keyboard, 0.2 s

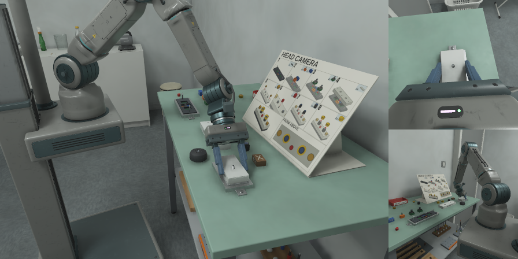R 95 411 619, 15 74 -65, -98 0 -22, 56. Base. Camera 444, -1 43 90, 100 2 0

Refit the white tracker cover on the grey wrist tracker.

> f2 s1 i1 x10
